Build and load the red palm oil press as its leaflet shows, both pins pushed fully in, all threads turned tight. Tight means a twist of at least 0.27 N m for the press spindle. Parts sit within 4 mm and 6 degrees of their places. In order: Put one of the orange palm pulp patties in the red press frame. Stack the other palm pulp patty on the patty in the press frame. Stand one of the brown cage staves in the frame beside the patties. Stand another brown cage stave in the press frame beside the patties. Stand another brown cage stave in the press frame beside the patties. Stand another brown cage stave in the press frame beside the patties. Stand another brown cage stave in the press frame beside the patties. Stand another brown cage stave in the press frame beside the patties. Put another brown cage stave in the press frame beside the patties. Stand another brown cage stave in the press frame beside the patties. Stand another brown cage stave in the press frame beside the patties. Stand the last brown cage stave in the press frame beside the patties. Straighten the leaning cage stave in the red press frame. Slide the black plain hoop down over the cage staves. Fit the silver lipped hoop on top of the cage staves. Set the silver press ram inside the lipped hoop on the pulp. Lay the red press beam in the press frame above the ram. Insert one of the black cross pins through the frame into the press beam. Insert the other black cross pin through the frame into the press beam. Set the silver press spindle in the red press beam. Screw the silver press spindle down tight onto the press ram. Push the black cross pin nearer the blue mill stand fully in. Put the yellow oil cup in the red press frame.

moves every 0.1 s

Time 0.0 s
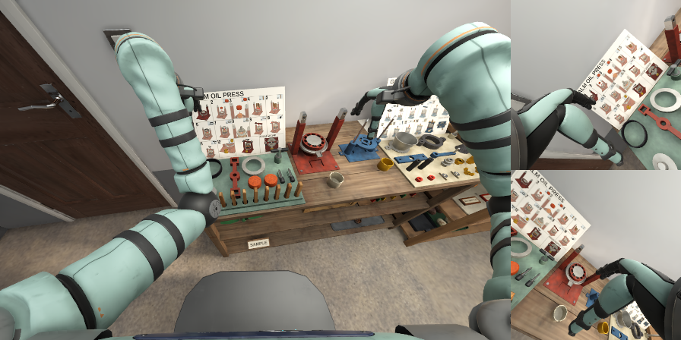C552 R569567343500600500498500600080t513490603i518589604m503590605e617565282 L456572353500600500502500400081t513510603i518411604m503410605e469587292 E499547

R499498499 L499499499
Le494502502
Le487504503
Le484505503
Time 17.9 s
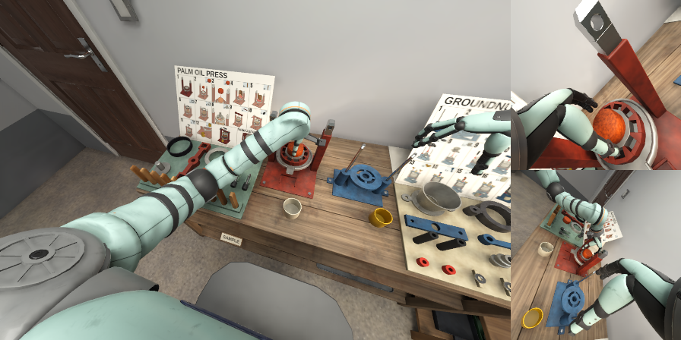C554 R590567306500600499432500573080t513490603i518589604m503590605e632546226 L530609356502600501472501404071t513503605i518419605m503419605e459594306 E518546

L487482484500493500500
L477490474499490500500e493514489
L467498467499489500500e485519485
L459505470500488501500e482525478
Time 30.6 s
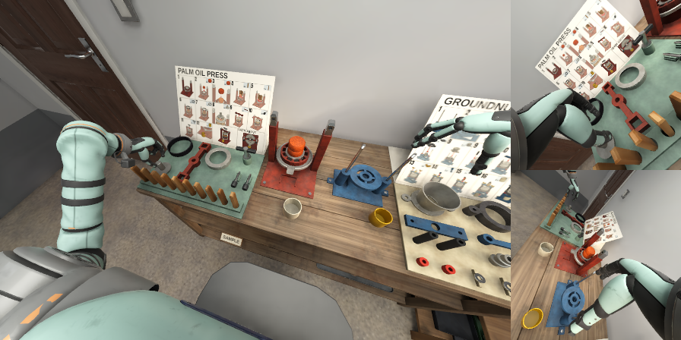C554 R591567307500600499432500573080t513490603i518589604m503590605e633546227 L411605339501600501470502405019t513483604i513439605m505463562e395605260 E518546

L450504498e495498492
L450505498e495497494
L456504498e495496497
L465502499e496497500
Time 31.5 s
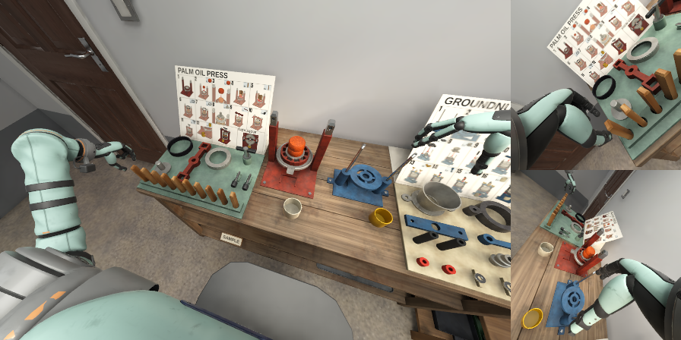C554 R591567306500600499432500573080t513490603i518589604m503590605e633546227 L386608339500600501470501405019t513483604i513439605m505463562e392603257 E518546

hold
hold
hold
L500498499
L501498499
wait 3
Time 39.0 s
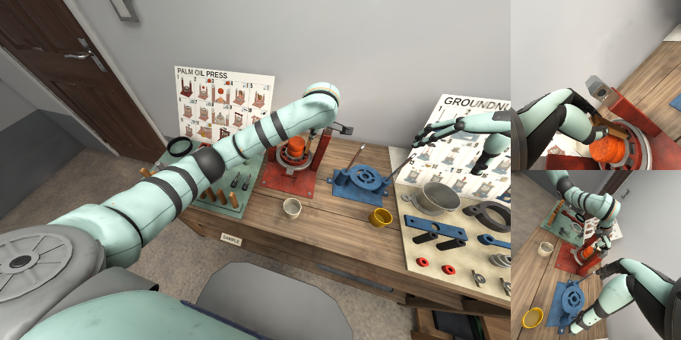C554 R590567306500600499432500573080t513490603i518589604m503590605e632546226 L540597354500600505472504404006t513474604i513448605m506462553e465580313 E518546

L499510499
L499513499
L498515499
L498509500
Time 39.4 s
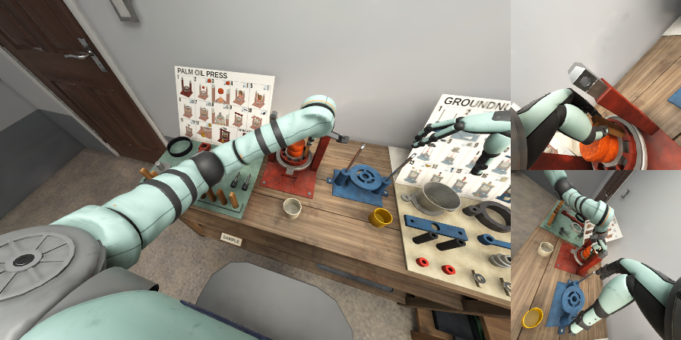C554 R590567306500600499432500573080t513490603i518589604m503590605e632546226 L540604354500600505472505404006t513474604i513448605m506462553e464583312 E518546

hold
L499499499
hold
Lt501492498i501509497
Lt500497499i500503499
Lt500501500i500499500
Lt500501500i500499500
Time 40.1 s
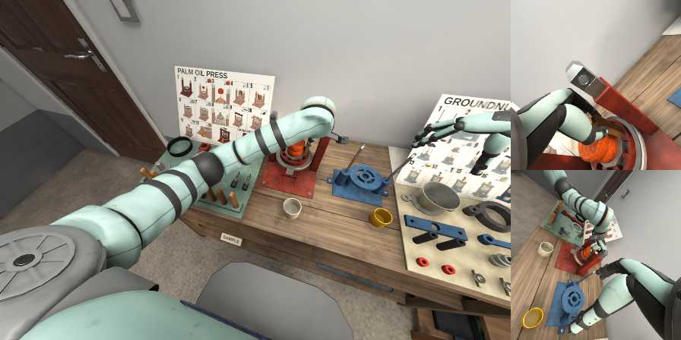C554 R590567306500600499432500573080t513490603i518589604m503590605e632546226 L540604355500600505472505404008t513475604i513447605m506462553e464583312 E518546

Lt500502500i500498500
Lt500502500i500498500
Lt500504500i500496500
Li500496500m500500501
Lm500501505
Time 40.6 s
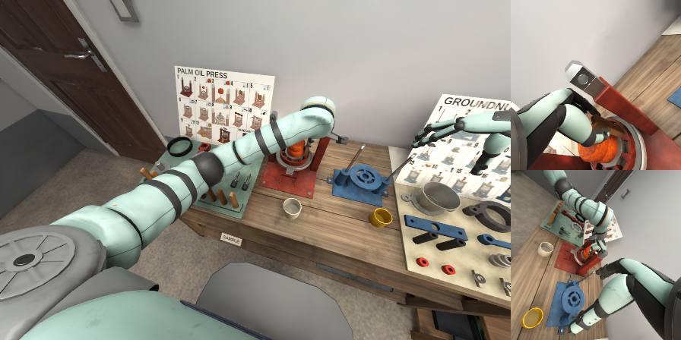C554 R590567306500600499432500573080t513490603i518589604m503590605e632546226 L540604355500600505472505404014t512479604i513442605m506462553e464583312 E518546

Li500498500m500502506
L498496499t500501501m500501506
L498484498m500500505
L498473498t500503501i500498500m500500502
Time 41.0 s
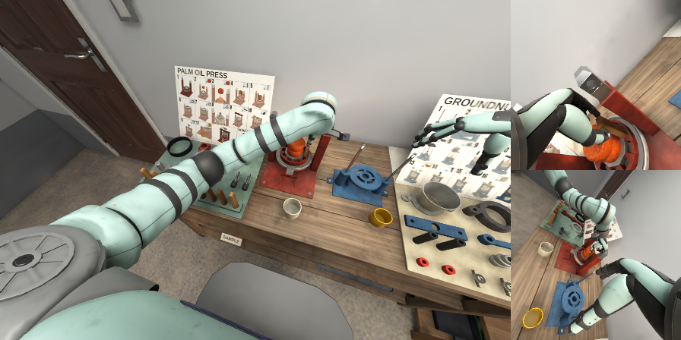C554 R590567306500600499432500573080t513490603i518589604m503590605e632546226 L540600354500600505472505404015t512480605i513441605m506464560e465583312 E518546

L493473496m500500502e500490505
L485477494500500501500
L472483491
L460490489500500502500m500500501
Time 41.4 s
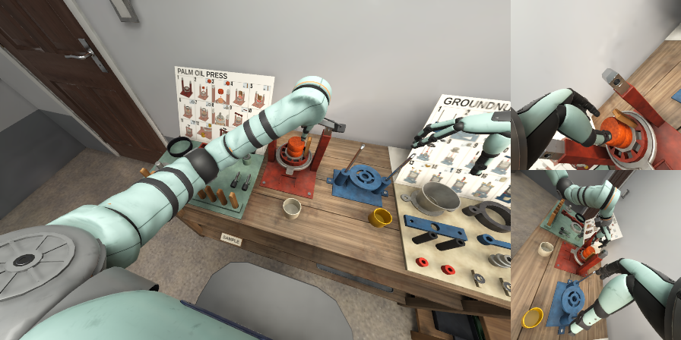C554 R590568306500600499432500573080t513490603i518589604m503590605e632546226 L531591351500600505472505404018t512482605i513439605m506464562e461582314 E518546

L453497488500500503500
L449501488500500503500
L448503490500500503500
L448505492500499503500
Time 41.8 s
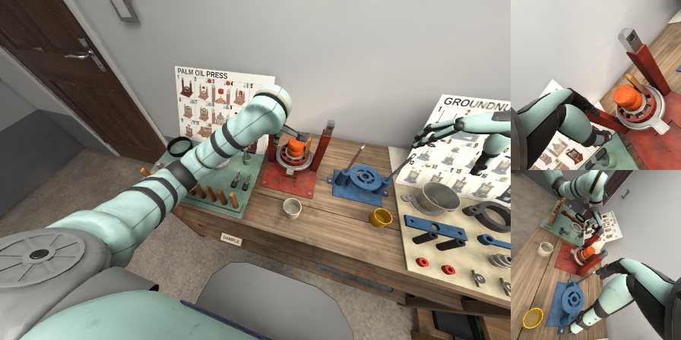C554 R590567306500600499432500573080t513490603i518589604m503590605e633546226 L510592347496600506471505404018t512482605i513439605m506464562e446590311 E518546

L447505494500499503500
L447506496499500503500
L448506498499500503500
L447506499
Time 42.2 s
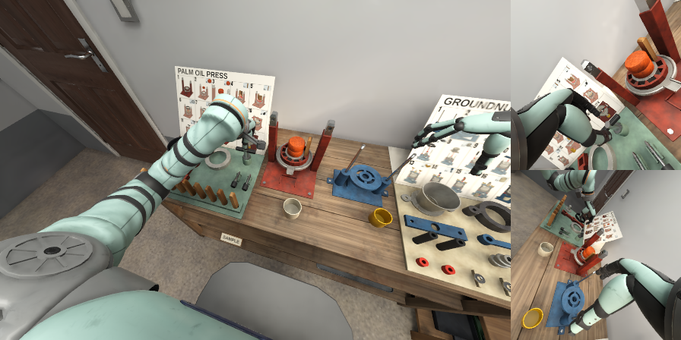C554 R591567306500600500432500573080t513490603i518589604m503590605e633546226 L487595345493600507471504404018t512482605i513439605m506464562e426593305 E518546

L447507498500500502500
L448507498500500503500
L448506498500500503500e461501473
L448506498500500503500e464502470
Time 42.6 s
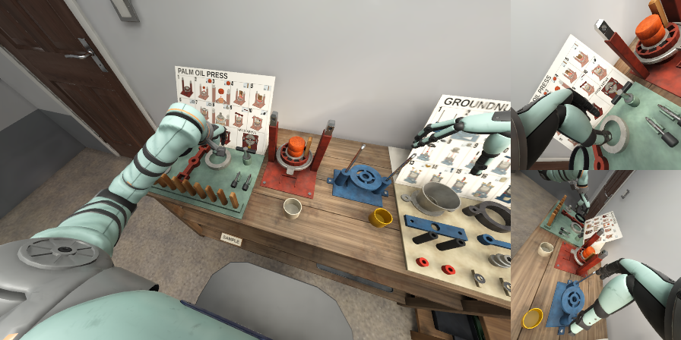C554 R591567306500600499432500573080t513490603i518589604m503590605e633546226 L464598344490599507471504404018t512482605i513439605m506464562e406594294 E518546

L448506498e466501467
L449506497500499502500e470501465
L449506496500499503500e474501464
L449505495500500503500e478501463
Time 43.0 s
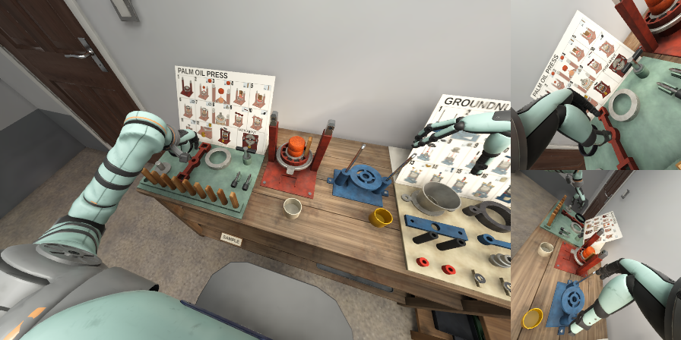C554 R591567306500600499432500573080t513490603i518589604m503590605e633546227 L441601343487599507471503404018t512482605i513439605m506464562e392595277 E518546

L449505493501500503500e482502462
L450506492e486502463
L450506491500500502500e489502465
L450506491500500503500e493502467
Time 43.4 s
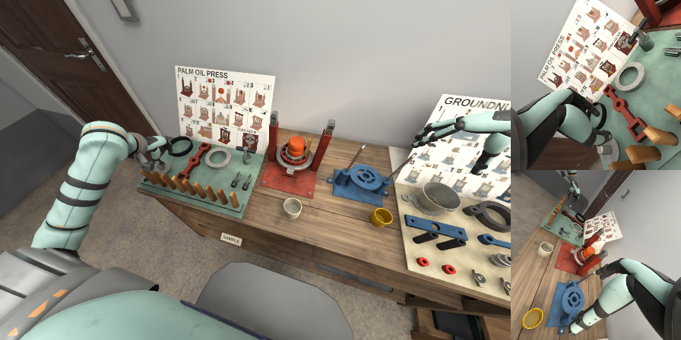C554 R591567306500600499432500573080t513490603i518589604m503590605e633546227 L418604339484598508470503405018t512482605i513439605m506464562e386596260 E518546

L450507491e496503469
L452508491500499502500e499503473
L461507492500499503500e500503480
L471505494
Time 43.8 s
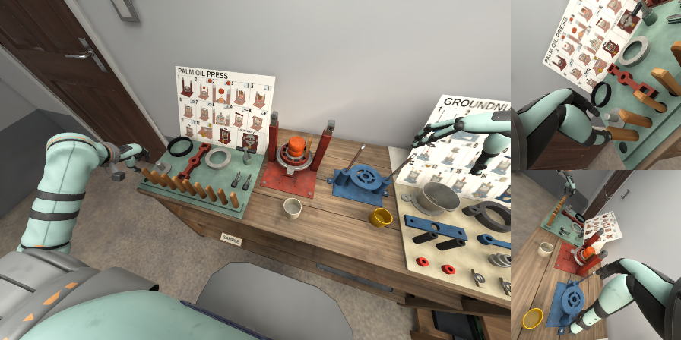C554 R591567307500600499432500573080t513490603i518589604m503590605e633546227 L399608336482598508471502404018t512482605i513439605m506464562e385597248 E518546

L485503497500500501500
L496500499
hold
hold
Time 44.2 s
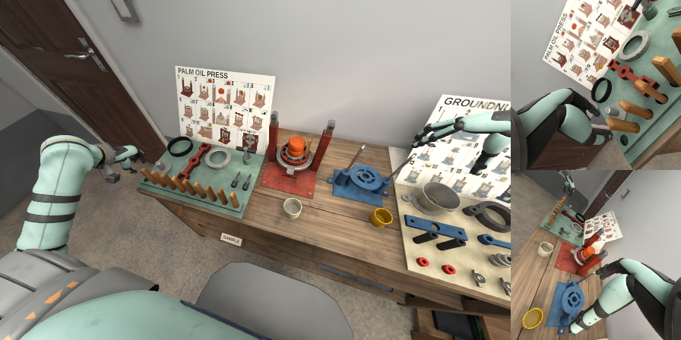C554 R591567307500600499432500573080t513490603i518589604m503590605e633546227 L396608336481598508471502404018t512482605i513439605m506464562e385597246 E518546

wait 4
L501498499
hold
hold
L500499499
hold
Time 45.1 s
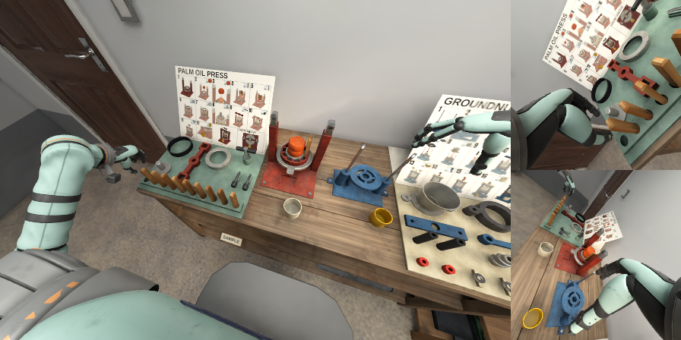C554 R591567307500600499432500573080t513490603i518589604m503590605e633546227 L397608336481598508471502404018t512482605i513439605m506464562e385597246 E518546

L500503499t501498500i500502500
L501511499
L501515499500501501500
L500516499
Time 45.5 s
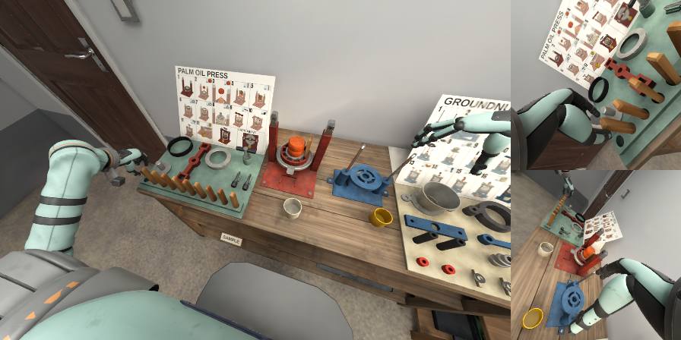C554 R591567307500600499432500573080t513490603i518589604m503590605e633546227 L397613336481598508470502405016t513481605i513441605m506464562e387599245 E518546

L500512498
L500505499
L500500499
hold
Lt500494500i500505500
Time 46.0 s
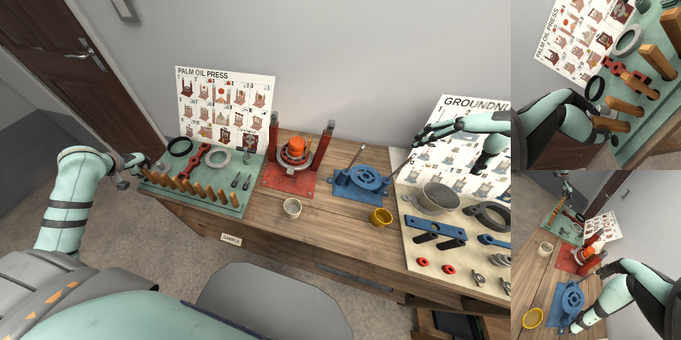C554 R591567307500600499432500573080t513490603i518589604m503590605e633546227 L397616335480598508470502405016t513481605i513441605m506464562e388601244 E518546

hold
Lt500494500i500505500
Lt500494500i500505500
Lt499494500i500505500
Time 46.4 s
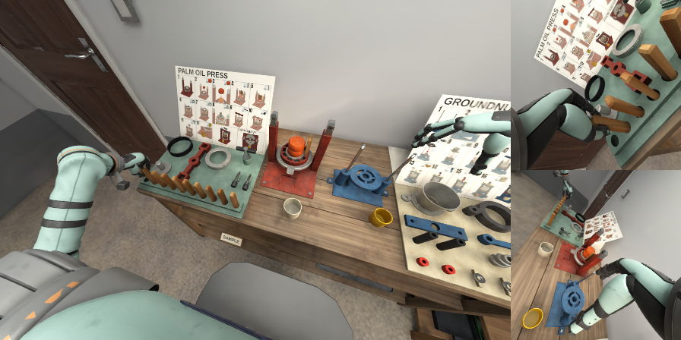C554 R591567307500600499432500573080t513490603i518589604m503590605e633546227 L397616335480598508470502405007t513475605i513446606m506464562e388601244 E518546

Lt500497499i500503499
Lt500493497i501507497m500500499
Lt501488495i502512495m500500497
L500492499t501486495i502513496
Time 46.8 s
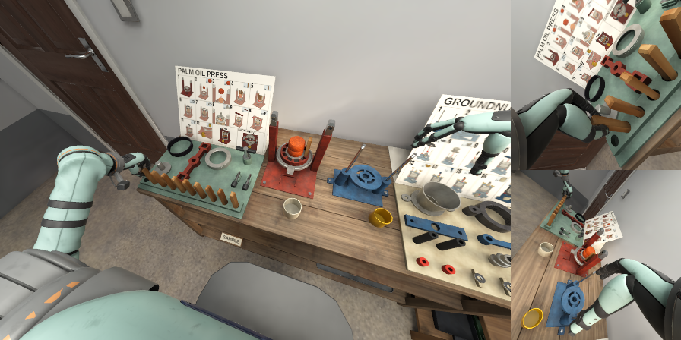C554 R591567307500600499432500573080t513490603i518589604m503590605e633546227 L397616335480598508470502405005t513473604i513447605m506464561e388601244 E518546

L500481499m500500497e494494507
L503474503500501500500t502487496m500500497
L509472509500503500500
L519473515500505500500m500500497
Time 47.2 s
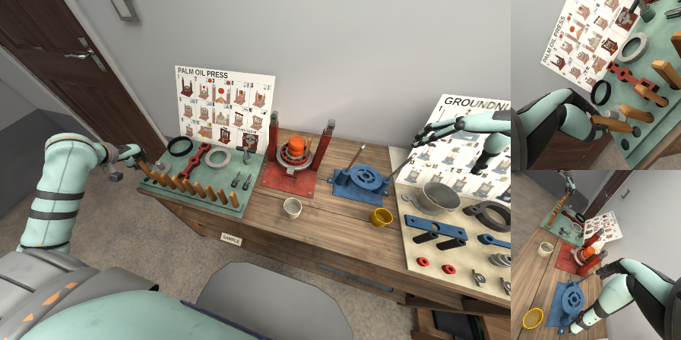C554 R591567307500600499432500573080t513490603i518589604m503590605e633546227 L399606337480598508468502405005t513473604i513448605m506464558e384596249 E518546

L532477520500507500500
L541480522500507499500e500488540
L546482520500507499500t501487496m500500498e505490541
L549484517501507500500e507489540
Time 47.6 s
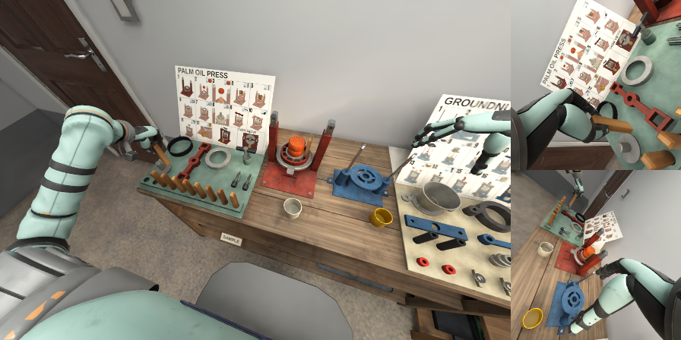C554 R591567307500600499432500573080t513490603i518589604m503590605e633546227 L416598347481598510458501409005t513473604i513448605m506464555e383590266 E518546

L549486515501506499500e511490540
L549486515500506499500m500499498e515491540
L550486515501507499500e519491541
L550487515501507499500e523493540
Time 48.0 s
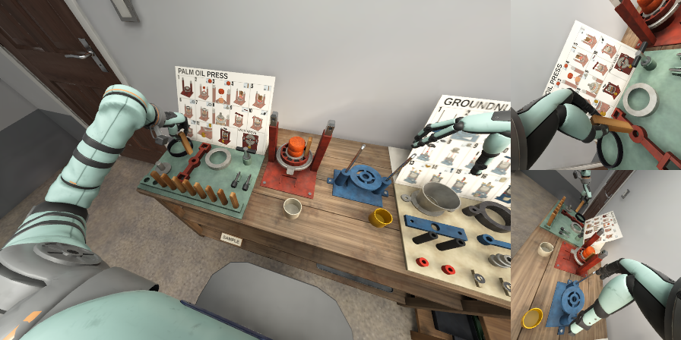C554 R591567307500600499432500573080t513490603i518589604m503590605e633546227 L438593355482598512450501413005t513473604i513448605m506463553e388585284 E518546

L551488515500506499500e529495540
L551487515500506499500e533495538
L550487514501507499500e536496535
L550487514501507499500e539496532
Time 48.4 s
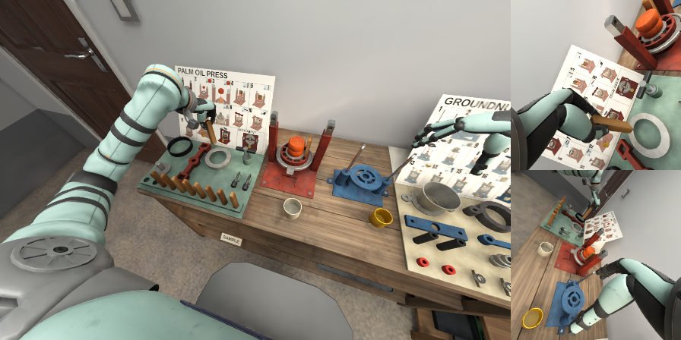C554 R591567306500600499432500573080t513490603i518589604m503590605e633546226 L460588362483598513442501418005t513473604i513448605m506463553e402581300 E518546

L551487514501507499500e542495530
L551487514501507499500e544494527
L551488514500506499500e545494524
L551488513500506499500e546492520
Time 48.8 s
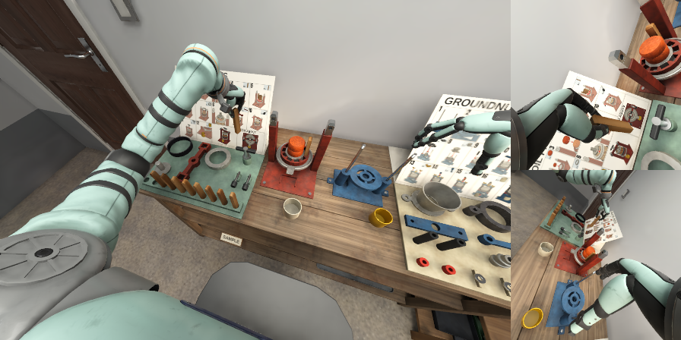C554 R591567306500600499432500573080t513490603i518589604m503590605e633546226 L482583369484598514435501424005t513473604i513448605m506463553e420578313 E518546

L551488512501507499500
L552488510501507499500
L552489506501507499500
L551491497501507499500
